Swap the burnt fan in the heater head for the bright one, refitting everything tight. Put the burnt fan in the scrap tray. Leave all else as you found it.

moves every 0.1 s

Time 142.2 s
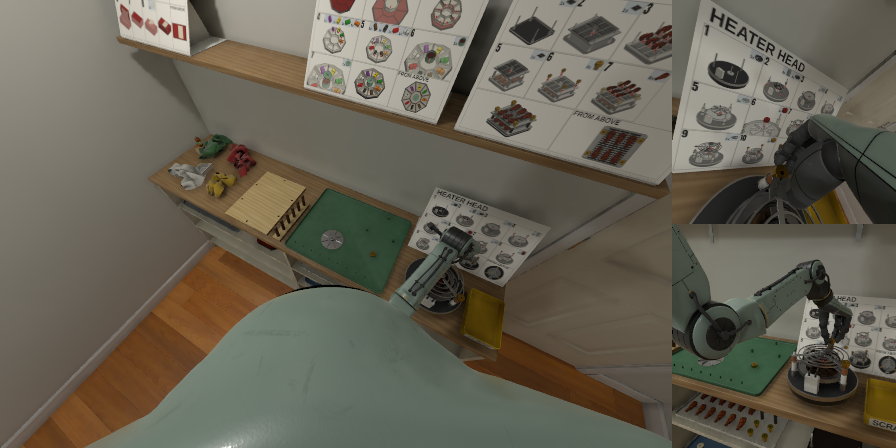C556 R615703347500600500588500548017t520537648i530574650m508573650r486552568e529662271

R500500500500469500500
R500500501500470500500
R500500501501470501500
R500500500501469501500
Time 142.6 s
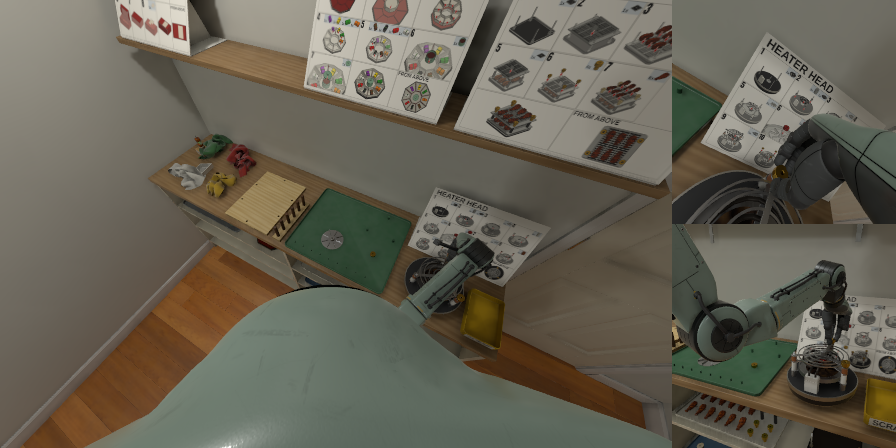C556 R615703347500600500557500582017t520537648i530574650m508573650r486552567e533661268

R500500500500468500500
R500500501500467500500
R500500501500466501500
R500500501500464501500
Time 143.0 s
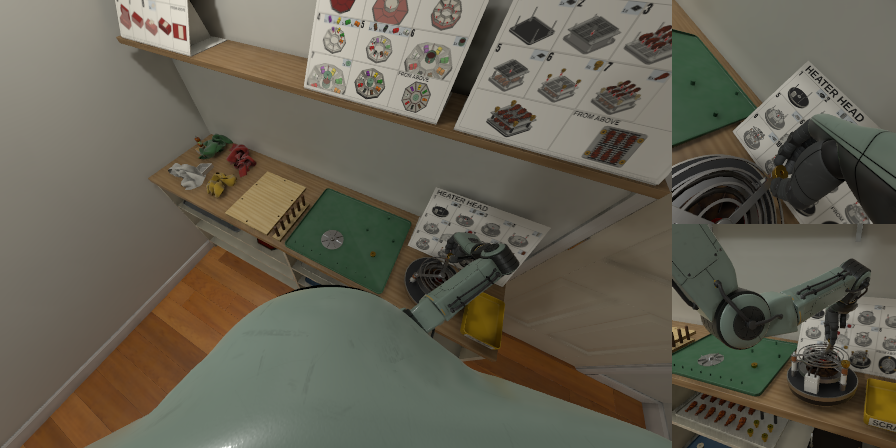C556 R616703347501600500510500600017t520537648i530574650m508572650r486552567e543657270

R500500501500463501500
R499500501500463501500
R499500501499464501500t499514496
R499500501499466500500
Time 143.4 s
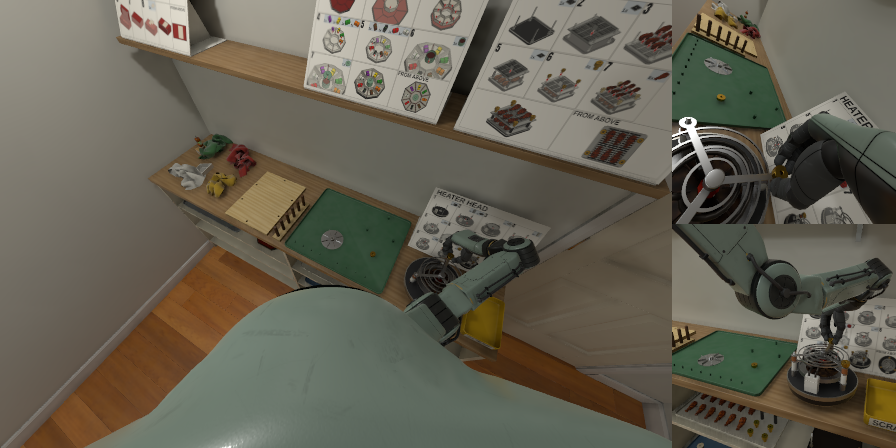C556 R616703347500600500456500590017t520537648i530574650m508572649r486552567e558646277

R499500501499470500500
R499500500499474501500
R499500500499481501500
hold
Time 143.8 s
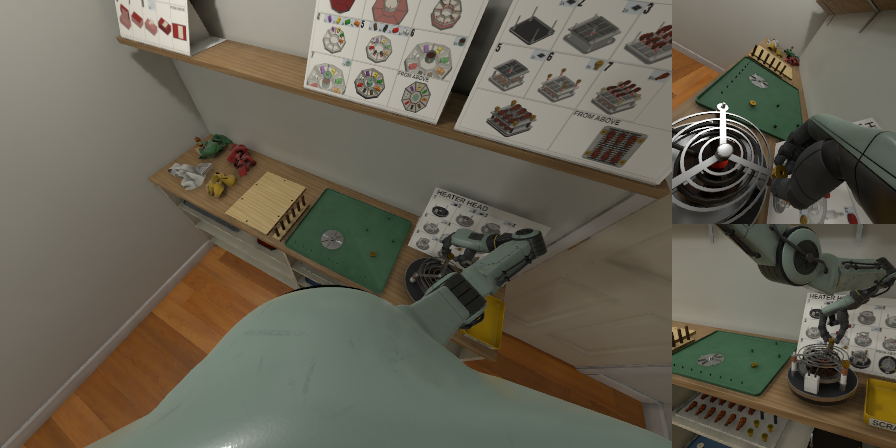C556 R615703347500600501429499570017t520537648i530574650m508572649r486552567e568632284

R498500500499498500500
hold
hold
Rt500507498i500497499m500498499
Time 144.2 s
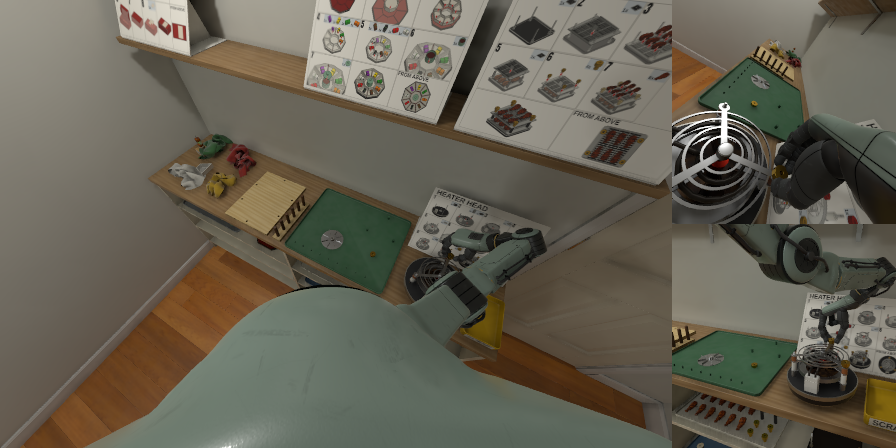C556 R615703347500600501428499570017t519537648i530574650m508572649r486552567e569632284

R499500500499502500500t501500500i500500501m500499500
R499500500499510500500t500499500i500501500m500501500
R499500500500520500500
R499501499500527500500t500500499i500501500m500501500
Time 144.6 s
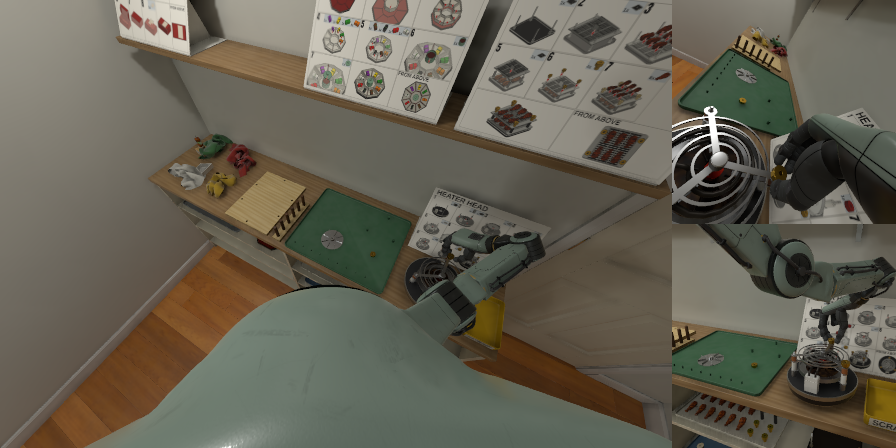C556 R616703347500600500444500583020t519534649i531574650m508573650r486552567e565638281

R499501499500530500500t501500500i500502500m500502500
R499501500500533500500t501496500i500506500m500506500r500500501
R499501500500536500500t501495500m500508499r500498505
R499501500500538500500t500497500m500506500r500499506
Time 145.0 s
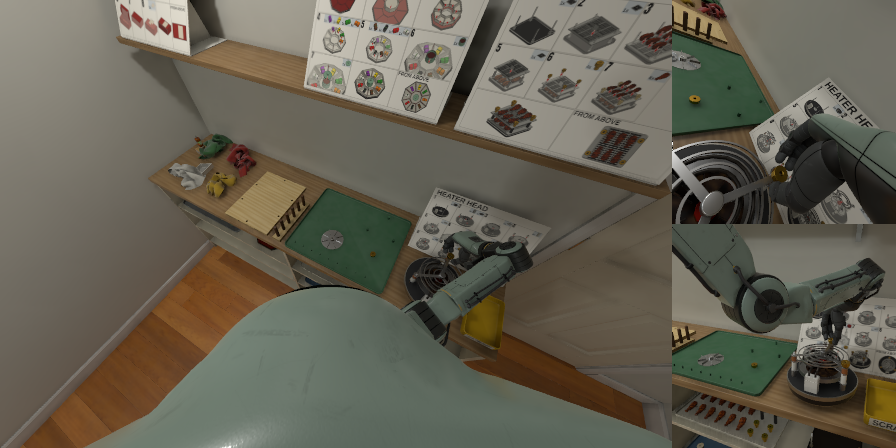C556 R616703347499600500492500600031t520530648i531580650m508580649r487551571e552651273

R499501500500538499500r500499506
R499500500500536499500t500501501r500499506
R499500500500534499500t500501500r500498505
R500501500500533499500r500498504
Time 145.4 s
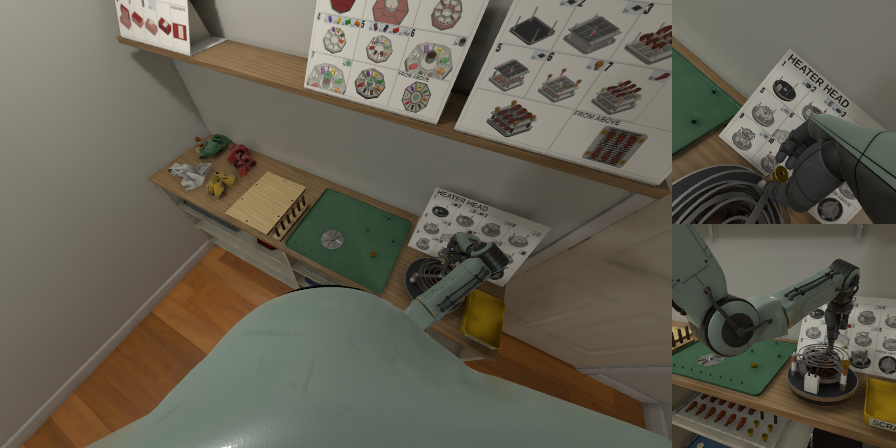C556 R615703347500600501545500589031t520531649i531581650m508581650r487549578e539659269

R500501500499532500500
R500501500499531500500
R500500500500531499500r500500501
R500500500500531499500
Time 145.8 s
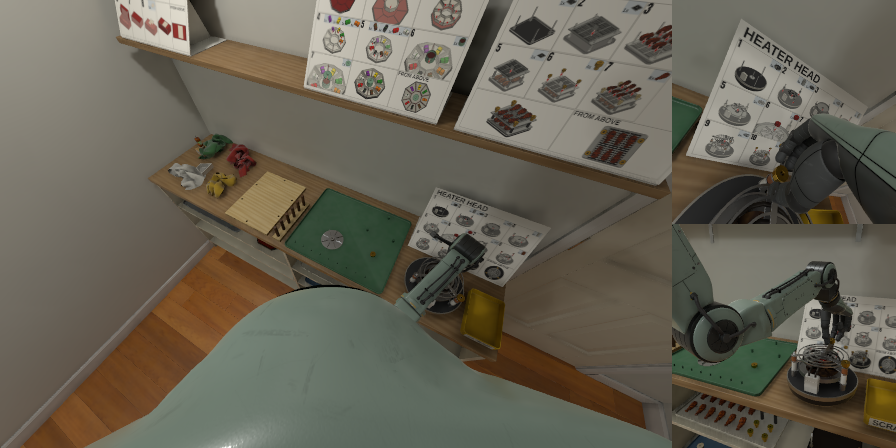C556 R615703347499600501581500559031t520531648i531581650m508581650r487548580e531662268

R500500500499531499500
R500500500499531499500
R500501501499532500500
R500500501499533500500
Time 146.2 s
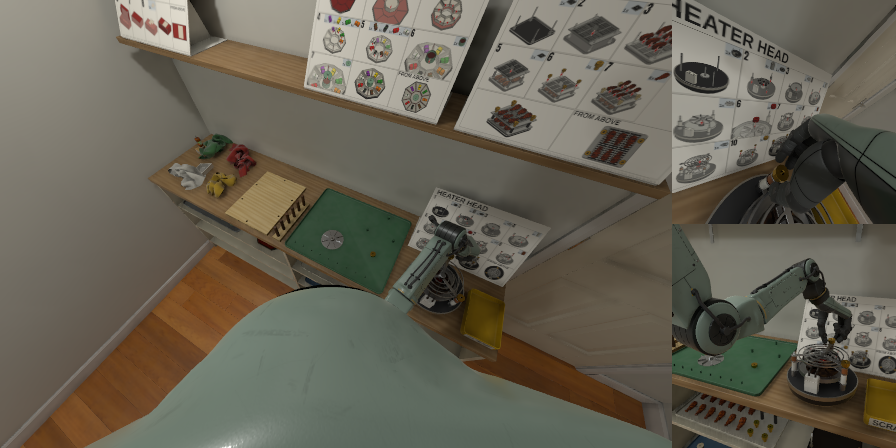C556 R615703347499600501599500515031t520531648i531581650m508581650r487548580e529661273

R500500500499534500500
R500500500499536500500
R500500500498538500500
R500500501498538500500
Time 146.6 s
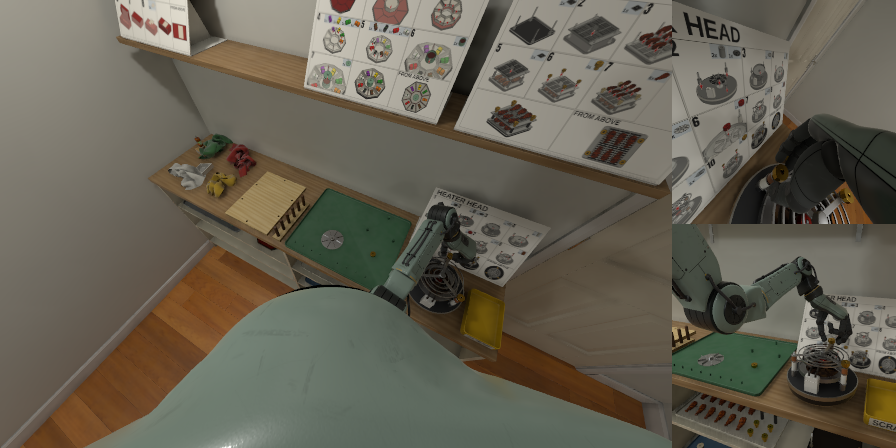C556 R615703347500600501592501461031t520531648i531581650m508581650r487548580e533656284

R500499501498538500500
R500499500499537500500
R501499499499535500500
R500499499499532501500
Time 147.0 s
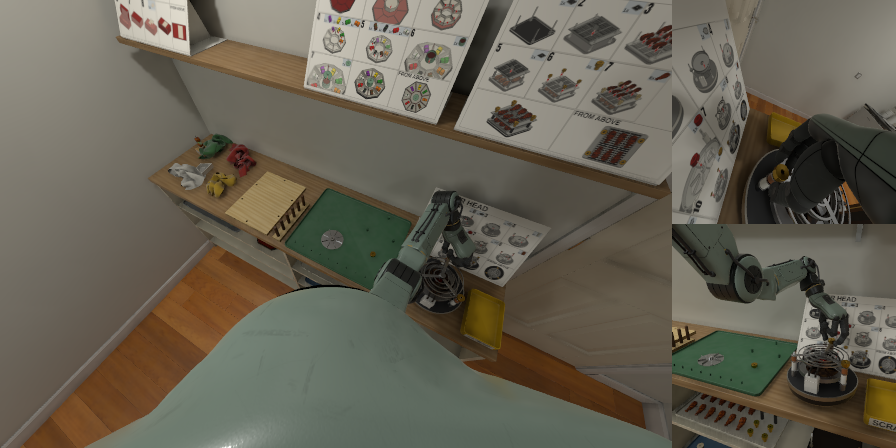C556 R615704347501600501558500419031t520531648i531581650m508581650r487548580e541644298

R500498500499527501500
R500499500499521501500
R500499500499511500500
R500499499500503500500
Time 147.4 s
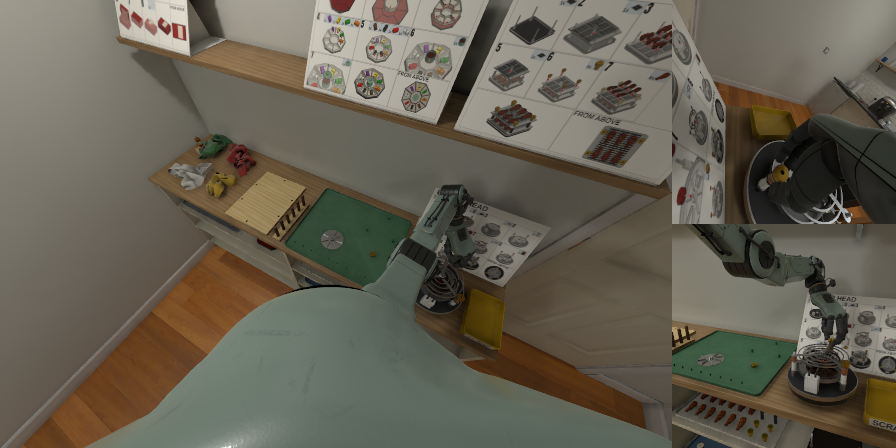C556 R615703347501600500536499407031t520531648i531581650m508581650r487548580e549632306

hold
hold
Rt500502500i500497500m500498500
Rt500504500i500495500m500495500
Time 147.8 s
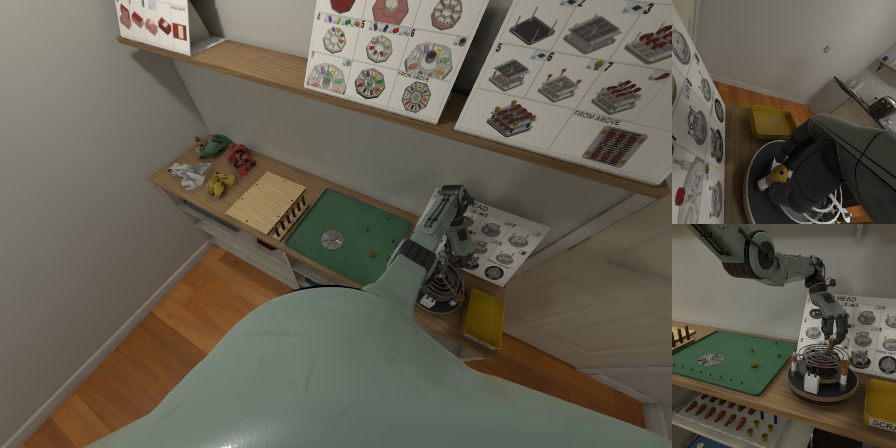C556 R615703347500600500536500407029t520532648i531579650m508580650r487548580e549632306

Ri500494500
Rt500504500i500494500m500495500
R499499500500499500500t500503500i500494500m500495500
Rt500503500i500494500m500495500
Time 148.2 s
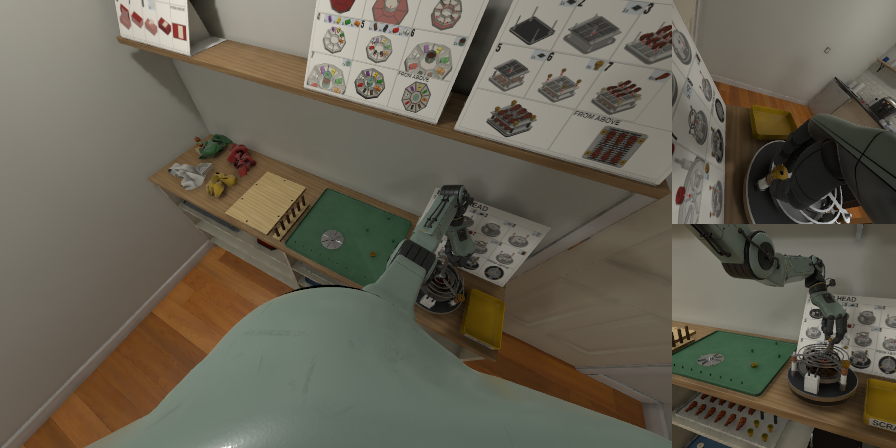C556 R615703347500600500537500407019t520536649i531573651m508574650r487548580e549633306

Rt500499500i500498499m501500500
R500500501500498500500t500505499i499496498m500499499r500500499
R500500501500490500500t500511497i499494498m500496498r500500496
R500500500500480500500t501514496i499492497m500494497
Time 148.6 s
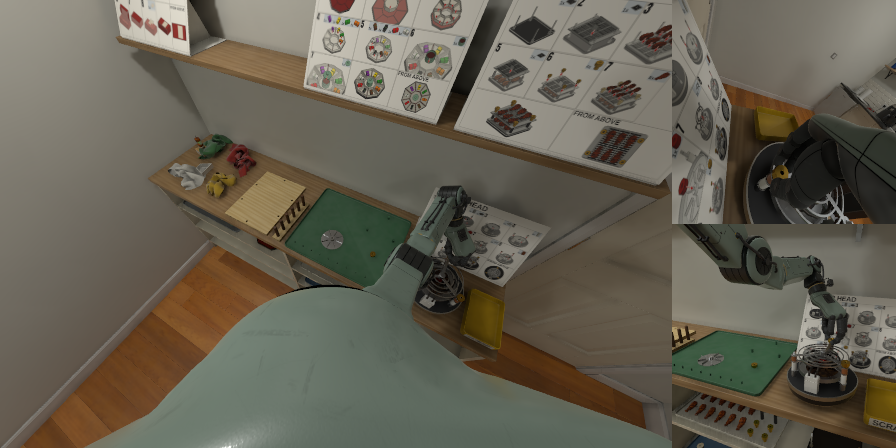C556 R615703347500600500547500412017t520537648i531572650m508574650r487548577e547635304

R499500500500473500500r500500496
R499500500500469500500t501513497i498492498m500493498r500500497
R500500500500466500500r500500497
R500500500500463499500r500500497
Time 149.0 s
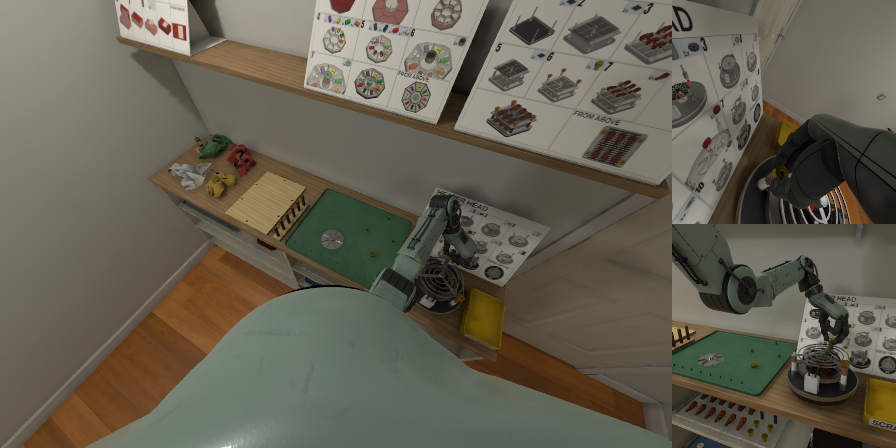C556 R615703347499600500583500444016t520537649i531572650m508574650r487548573e538648293

R499500500501462499500m499493497r500501497
R499500500501462500500
R500501500500463500500i499492497r500501497
R500501500501464500500
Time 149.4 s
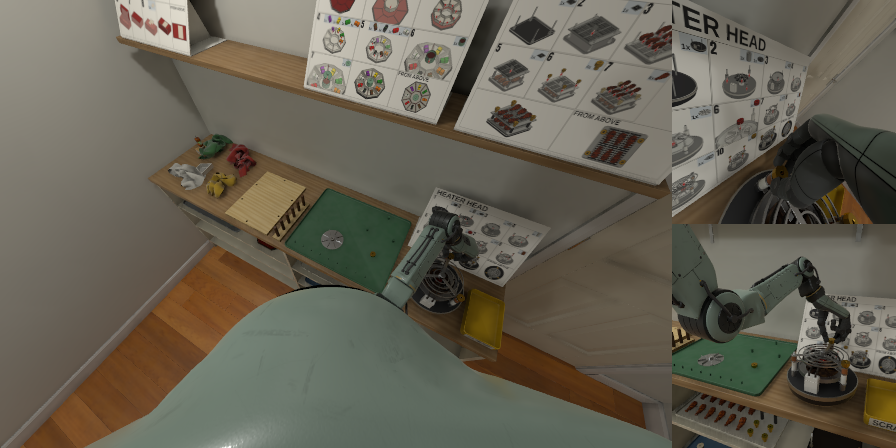C556 R615703347500600499600500498016t520537649i531571650m507573650r487550570e531658280

R499500500501466500500
R499500500501468500500r500501498
R500501500501468500500
R500500500501469500500
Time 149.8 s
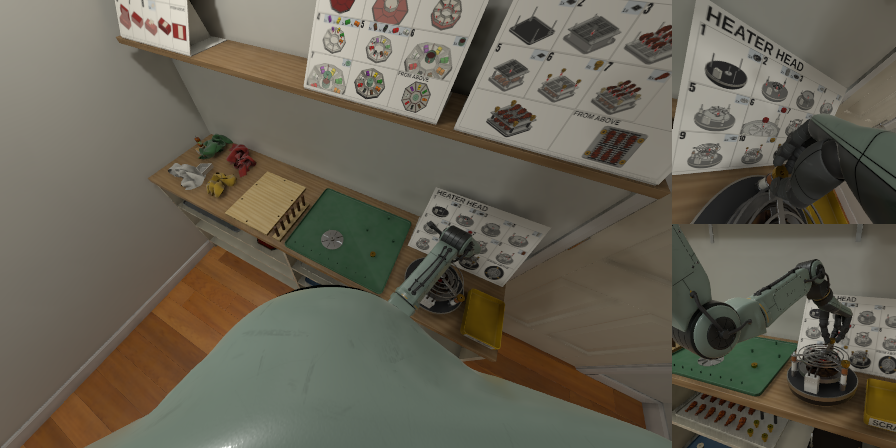C556 R615703347500600499589500546016t520538649i531571650m507573649r487551568e529662271

R500500500501470500500
R500500500501469500500
R500500500500469501500
R500500500500469501500
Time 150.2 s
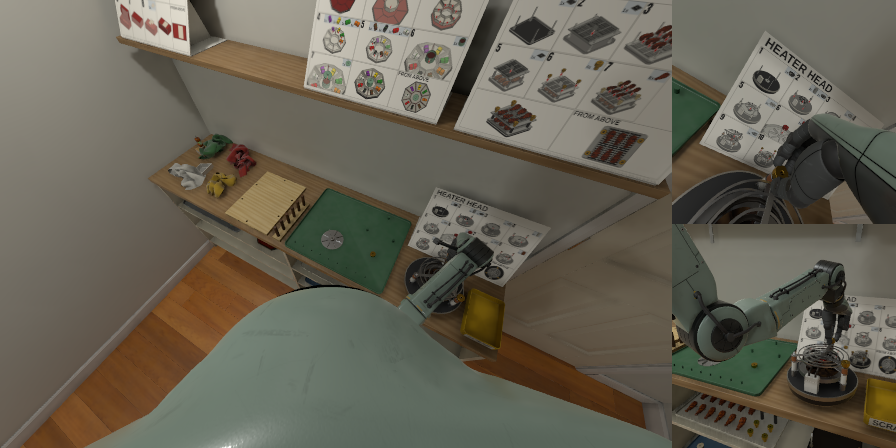C556 R615703347500600499559500581016t519538649i531571650m507573649r487551567e533661268

R500501500501467500500
R500500500501467500500
R500500500500466501500
R500501501499464501500
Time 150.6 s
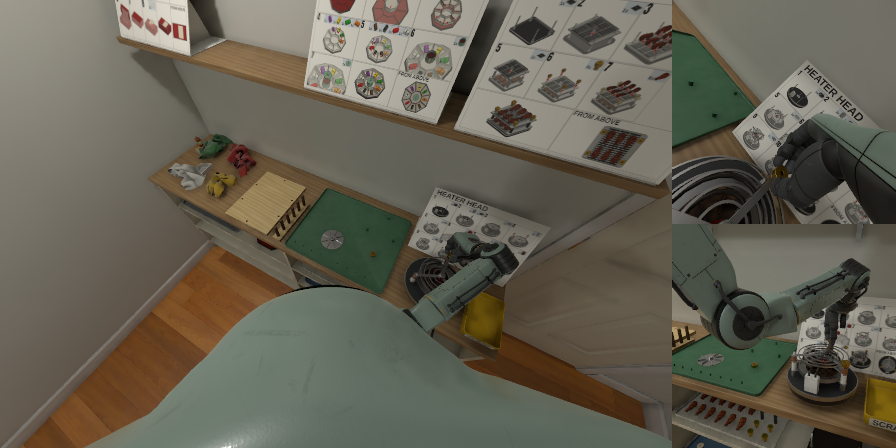C556 R615703347500600500511500599016t519537649i531571650m507573649r487551567e543657270

R500500501500463500500t502514496m500495498r500501500
R500500500500463500500
R500500500500464501500
R500500501500466501500
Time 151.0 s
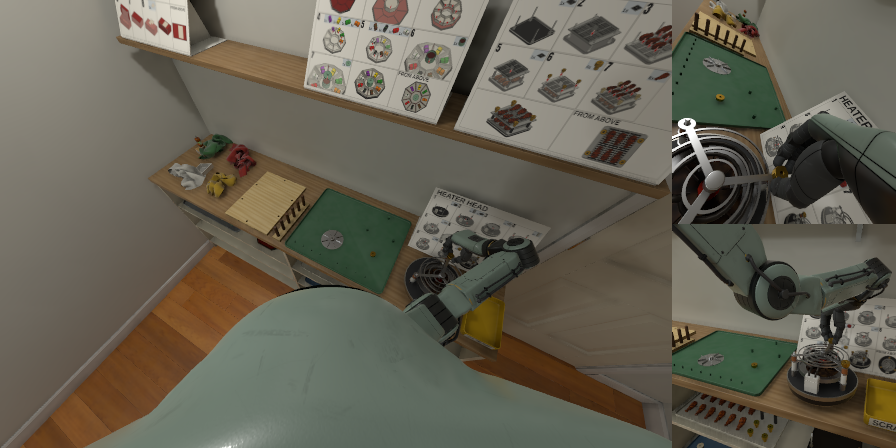C556 R615703347500600501457499590016t520537649i531571650m507573649r487551567e558646276

R500500501500469501500
R499500501499474500500
R499500501499481500500
R499500500499490500500
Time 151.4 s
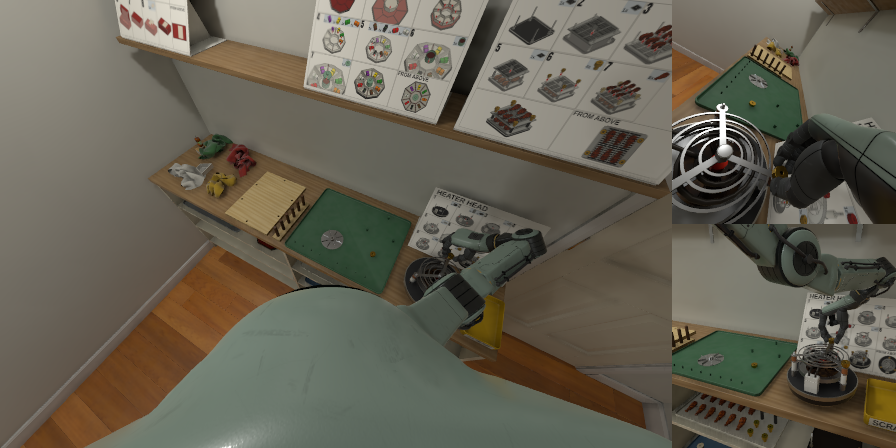C556 R615703347500600501429499570016t520537649i531571650m507572649r487551567e568633284

hold
hold
Rt501509497i499495499m500497499
R499500501500502500500t500504499i499498499m500499499
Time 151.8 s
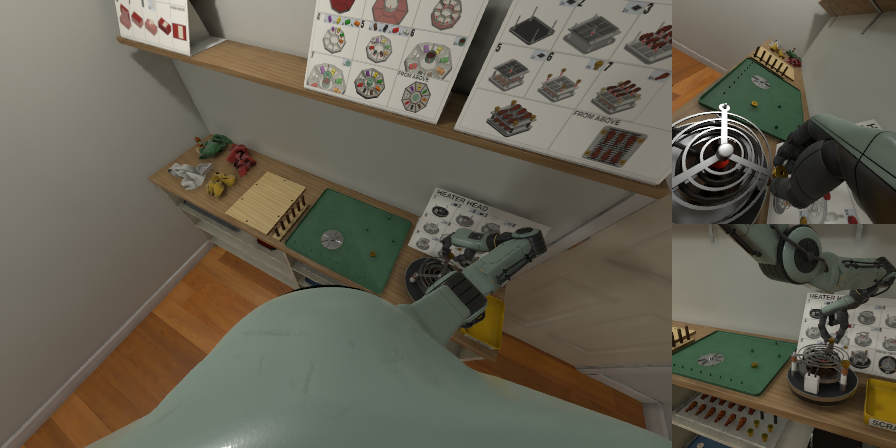C556 R615703347500600500429500570016t520537649i531571650m507573649r487551567e569632285

R499500501500510500500t501500500i500501500m500501500
R500501500500520500500t501500500
R500501500500527500500i500501500m500501500
R499500500500530500500t500499500i500501500m500502500
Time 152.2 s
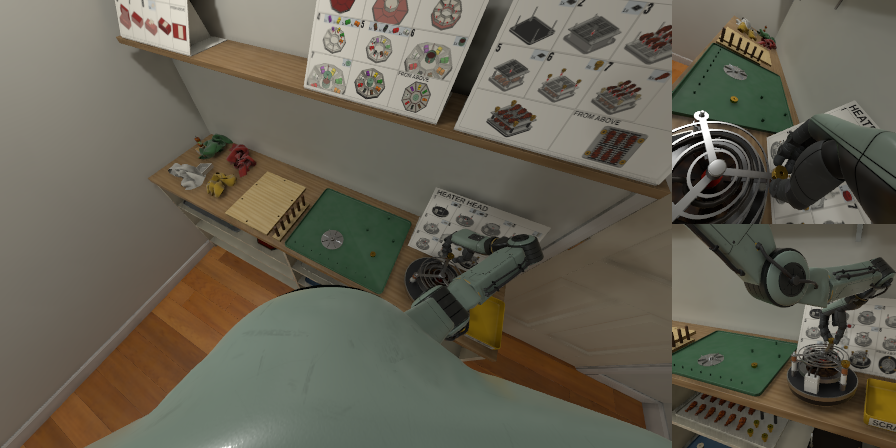C556 R615703347499600500454500589020t520535649i531573650m507574649r487551567e562641279

R499500500500533499500t500498500i500503500m500503500
R500501500500536499500t500495500i500508500m500506501r500499503
R499501500500538500500i499508500r500498507
R499500500500537500500t500498500i499505500m501504501r500497508
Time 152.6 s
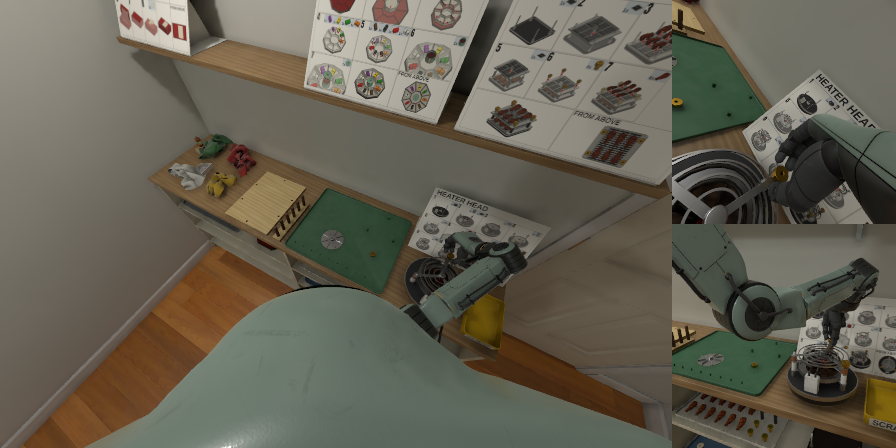C556 R615703347499600500507500600031t520530649i531581650m507579650r487550572e548654272

R500500500500536499500t500501500m501502500r500498508
R500500500500535499500
R500501500500533499500r500500503
R500501500500532499500r500500502
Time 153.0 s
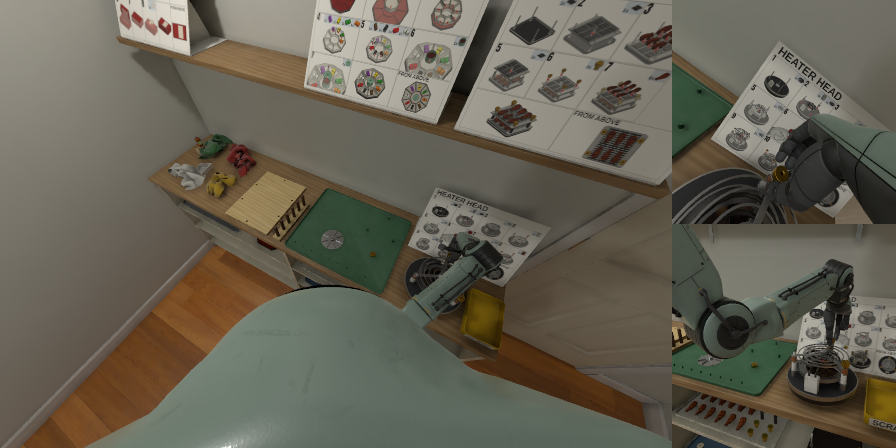C556 R615703347499600500556500583031t520531649i530581650m508581650r487548579e536660268

R500500500500531499500
R500500500500531499500
R500500500499531499500
R500500500499531499500
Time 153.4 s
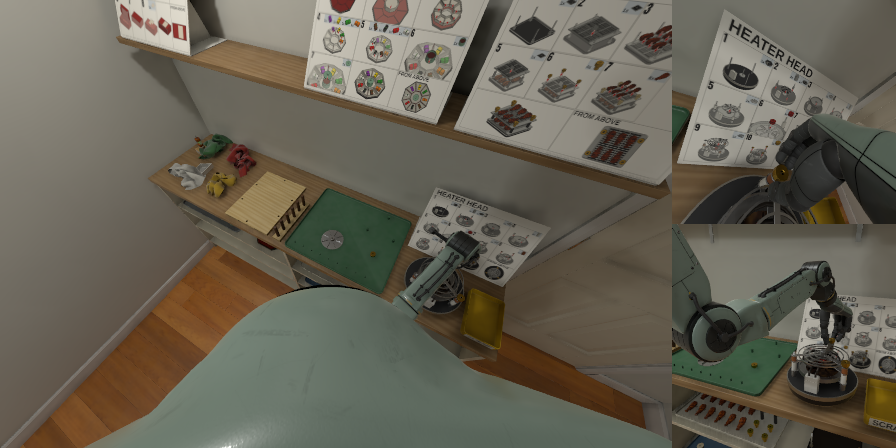C556 R615703347500600501587500549031t520531649i530581650m508581650r487548580e530662269

R500500501499531499500
R500500501499532500500
R500500501499533500500
R500500500499534500500
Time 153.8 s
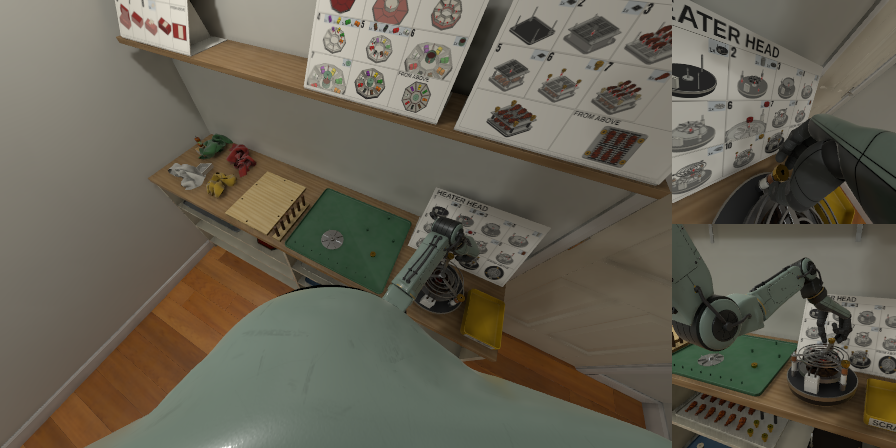C556 R615703347500600501600500502031t520531649i530581650m508581650r487548580e530660276

R500500500499535500500
R501500500499537500500
R500499500499538500500
R500499501498539500500
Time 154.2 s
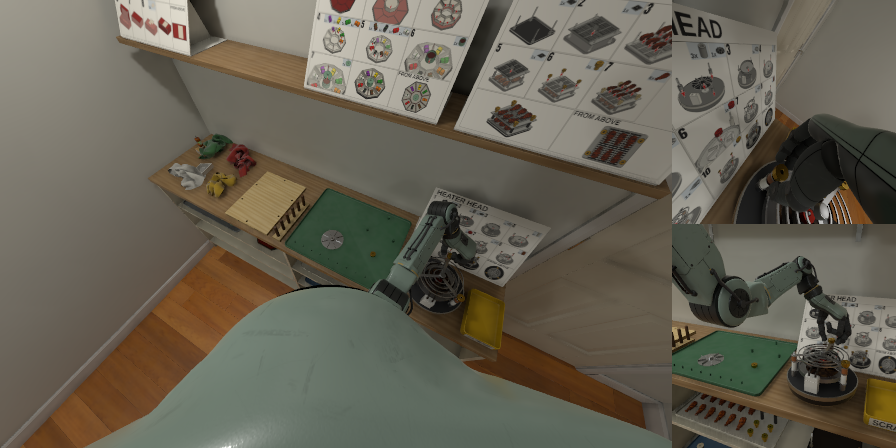C556 R615703347500600502585501448031t520531649i530581650m508581650r487548580e535653287

R500499500498537500500
R501499500499534500500
R500499500499531500500
R500498500499528501500
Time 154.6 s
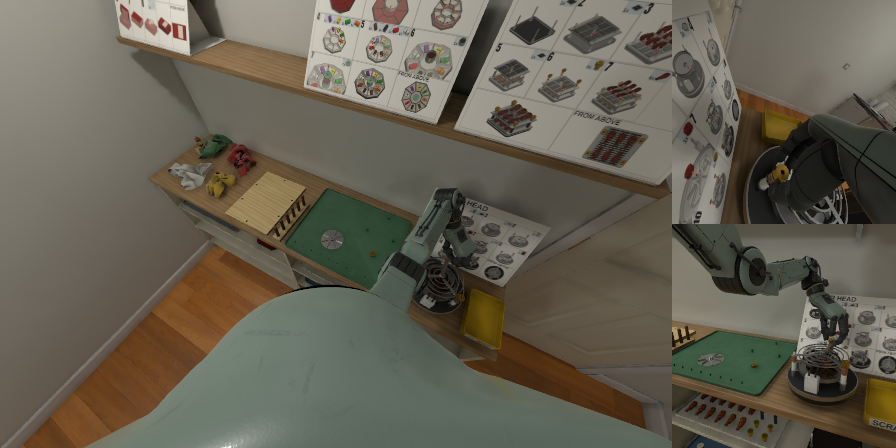C556 R615704347501600500549500413031t520531649i530581650m508581650r487548580e544640301

R500499500499522501500
R500499499500511501500
hold
R499499499500500500500
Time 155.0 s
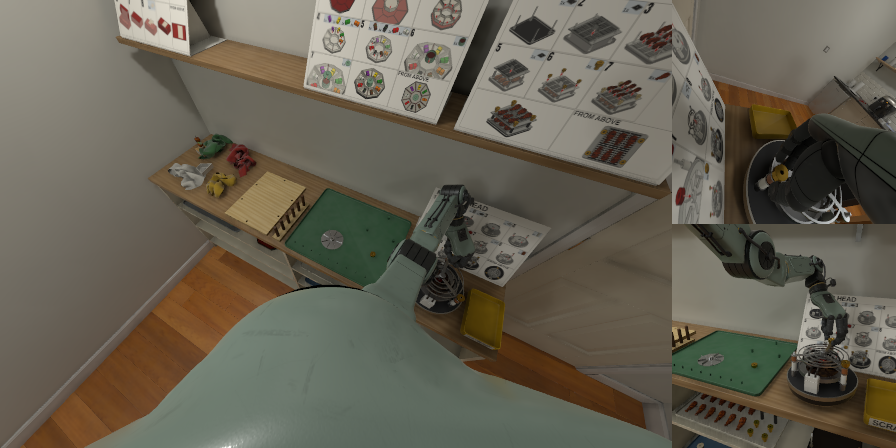C556 R615703347500600500536500407031t520531649i530581650m508581650r487548580e549632306

hold
hold
Rt499504500i500497500m500497500
Rt499506500i500495500m500495500
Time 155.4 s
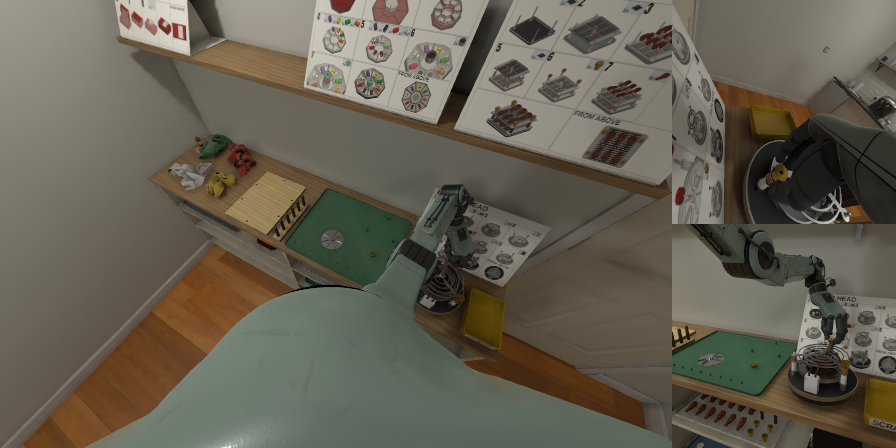C556 R615703347500600500536500407027t520533649i530580650m508579650r487548580e549632306

R500500500500499500500t500506500i500494500m500495500
R500500500t500506500i500494500m500495500
Rt500500499i500494500m500495500
Ri500499500m500495500
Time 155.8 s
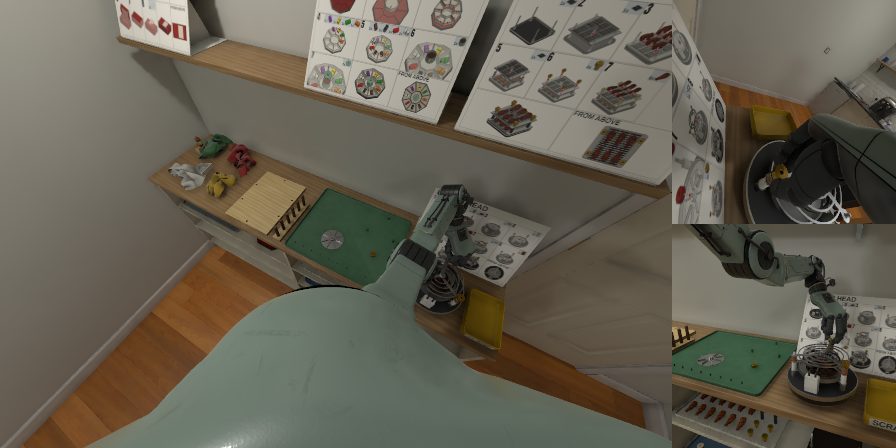C556 R615703347500600500537500407019t519536649i531574651m508574650r487548580e549633306

Rt500506499i500497499m500499499
R500500500500497500500t501512497i499496498m500498498r500501498
R500500501500489500500t501514497i499494498m499497498r500500496
R500500500500481500500
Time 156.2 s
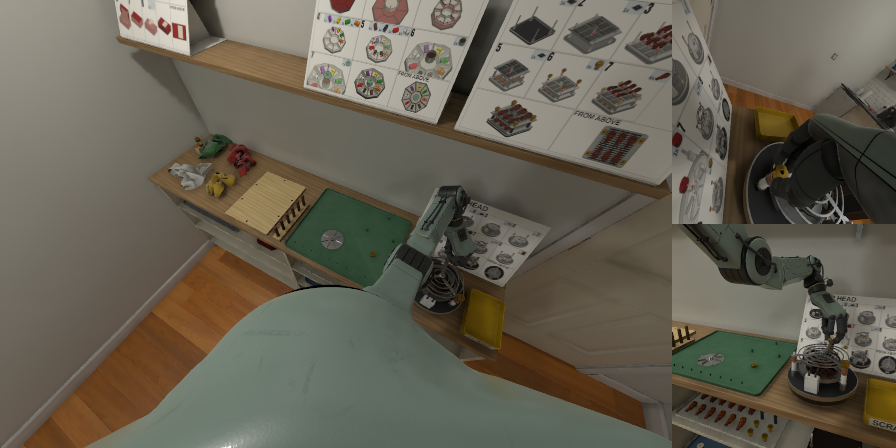C556 R615703347500600500547500412017t519538649i531574650m508574650r487549577e547635304

R500500499500474500500m500496498r500500496
R500500499500469500500t501513497i499492498m500495498r500500497
R500500499500466500500t501515496m500494498r500500497
R500500500500463499500r500501497
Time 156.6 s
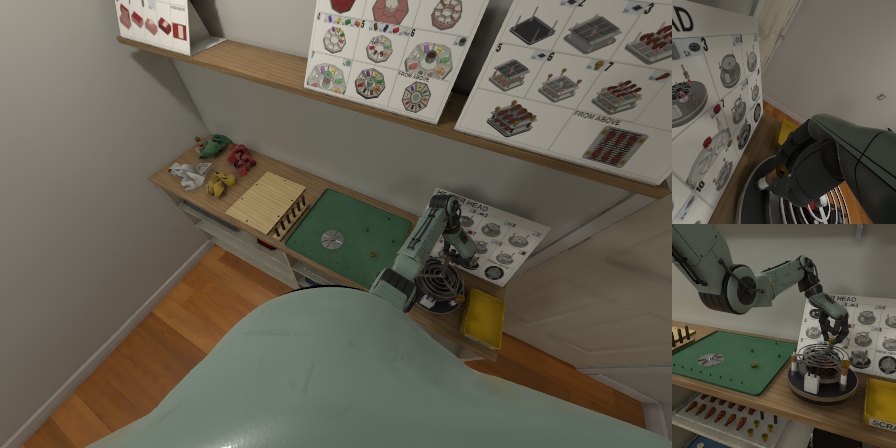C556 R615703347499600499583500444016t520539649i531574650m508573649r487548573e538648293

R500500500501462499500r500501497
R500500500501462500500r500501497
R501500500501463500500
R501500500501465499500t500514496r500501497
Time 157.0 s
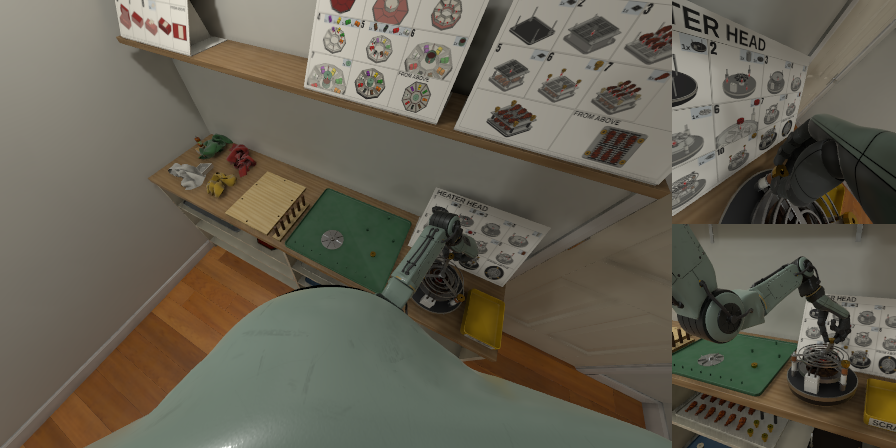C556 R615703347500600500600500498015t520539649i531573650m508573650r487550570e531658280

R501500500501466499500
R501500500501467500500
R501500501501468500500r500501499
R501500501501469500500
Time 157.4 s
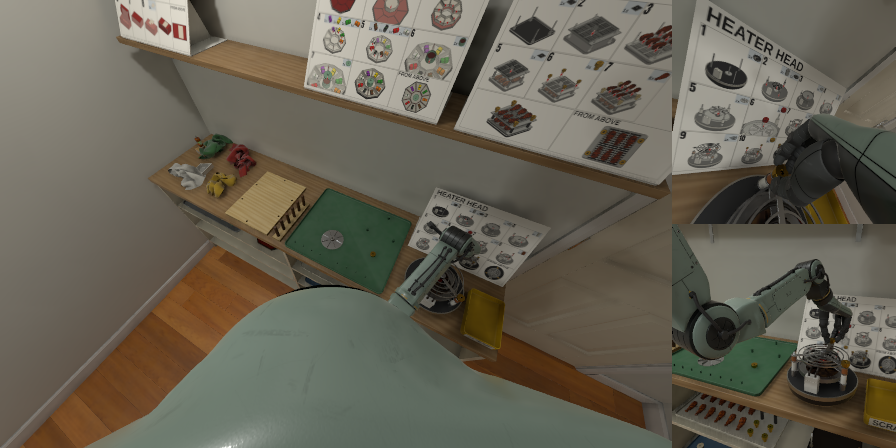C556 R615703347500600500589500546015t520539649i531573650m508573650r487551567e529662271

R501500501500470500500
R500500501500469500500
R501500501501469501500
R501500501501468501500
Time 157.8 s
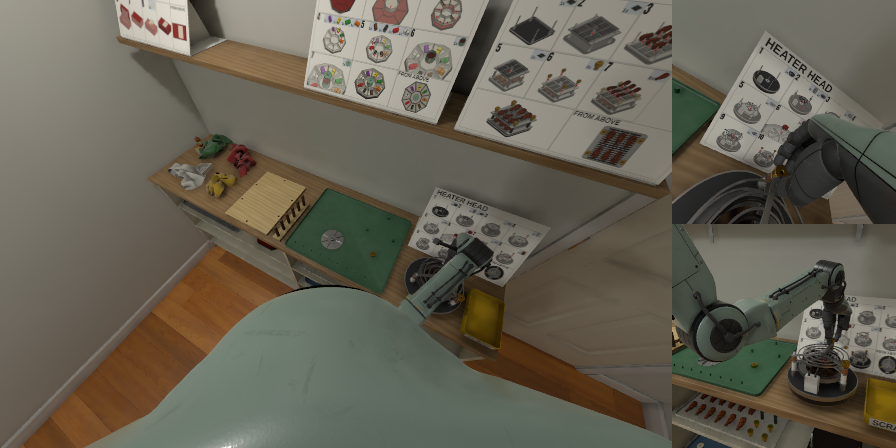C556 R615703347500600500559500581015t520539649i531573650m508572650r487551567e533661268

R500500501501468501500
R500500501500467501500
R500500501500465501500
R500500501500464501500t499514496
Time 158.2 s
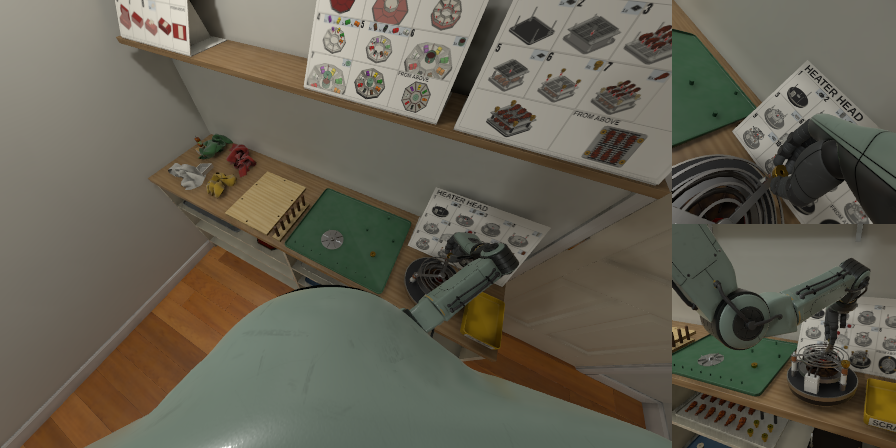C556 R615703346501600500511500599015t520539649i531573650m508572650r487551567e543657270

R500500501500463501500
R500500501500462501500
R499500502500464501500
R499500502500467501500
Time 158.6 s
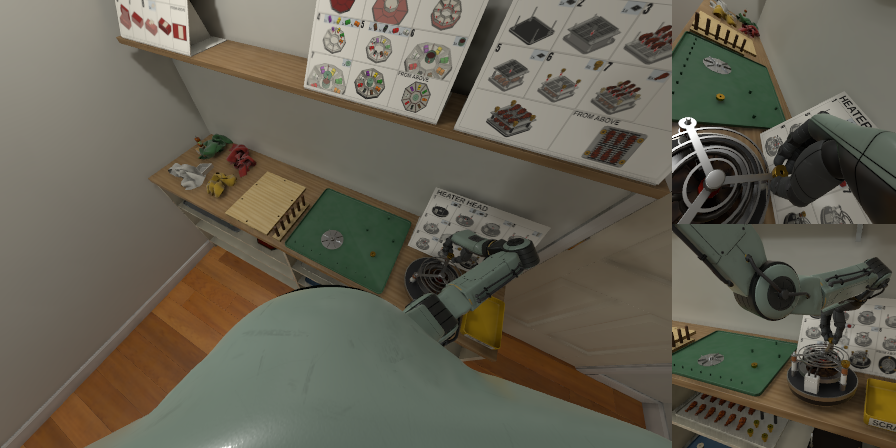C556 R616703347501600501457500590015t520538649i531573650m508572649r487551567e557646276

R499500501499470501500
R499500501499473501500
R499500501499480501500
R498500501
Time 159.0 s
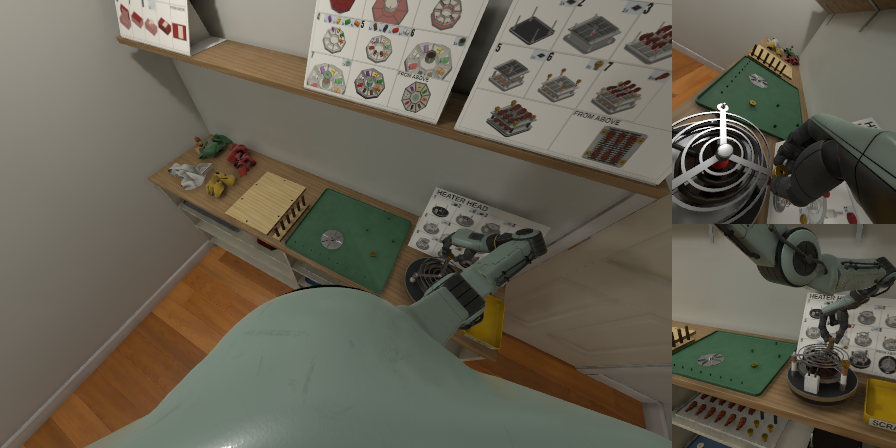C556 R616703346500600500429500571015t520538649i531573650m508572649r487551567e568633284

R498500501500498500500
hold
Rt498515496m501496498
R498500501499500501500t499508498i499496499m500498499
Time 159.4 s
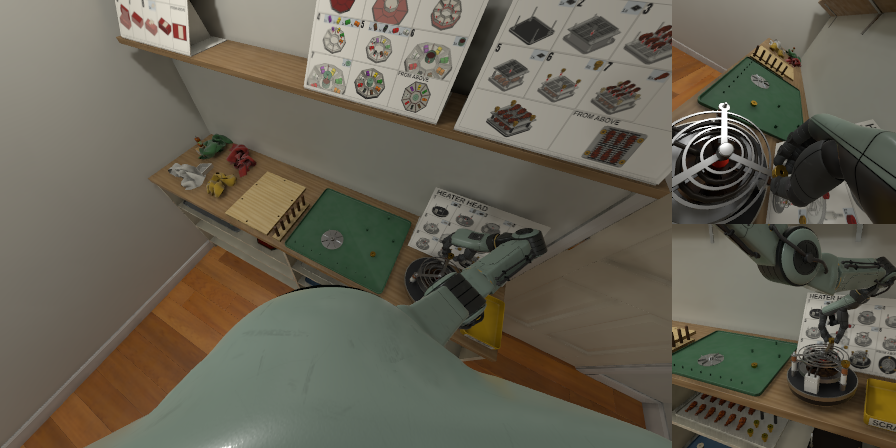C556 R616703347500600501429500570016t520538649i531573650m508573649r487551567e568633284

R499500501t500501500i500499500m500499500
R499500501499505500500t501500500i500501500m499500500
R499500501499514500500t500499500m500501500
R499501500500522500500i500501500
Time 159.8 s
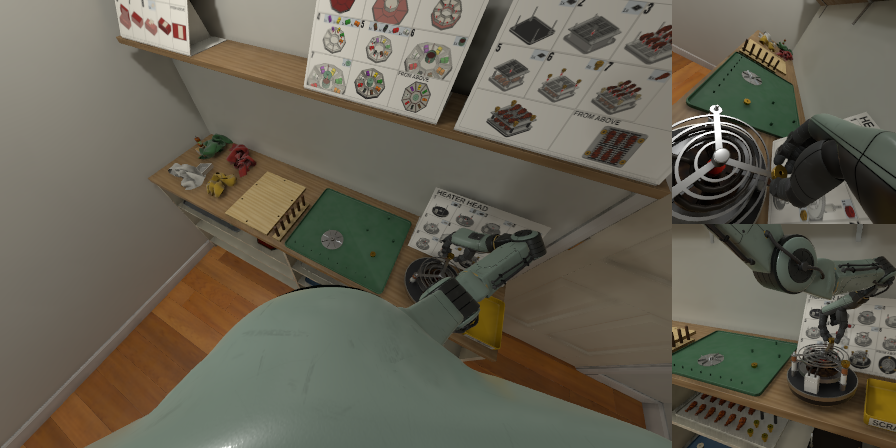C556 R616703347500600500439500579020t520535650i531574650m508573650r487551567e566636282

R499501500500528500500t500500499i500501500m500502500
R498501500500532501500t501497499i500505500m500505500
R498501500500535500500t501495499i499507499m500507500r500498505
R499501500500537500500t500495499r500499506
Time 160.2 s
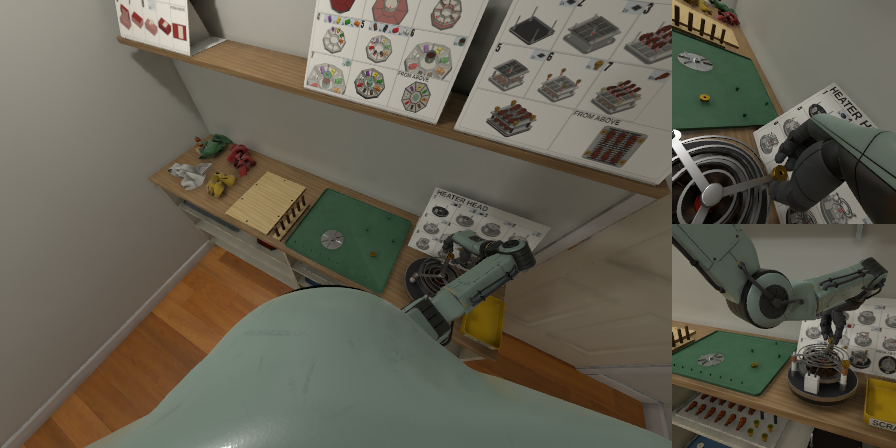C556 R615703347500600500484500599029t520532648i531580650m508579650r487550570e554649274

R499501500500538500500t499498500i500502500r500500508
R499501500500537500500r500499507
R499500500500535499500t500501500r500499506
R499500500500534499500t500501500r500498504
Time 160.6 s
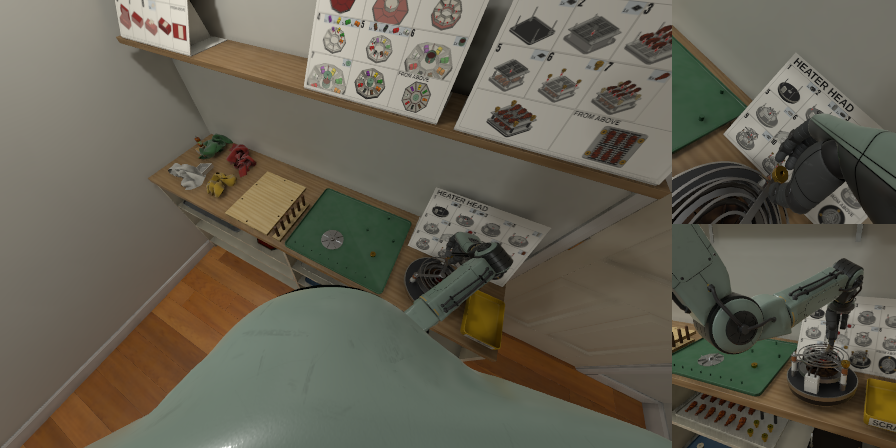C556 R615703347500600500538500593031t519531648i531581650m508581650r487549578e540658269

R500501500500533500500
R500501500500532500500
R500500500499531499500
R500500500499531499500
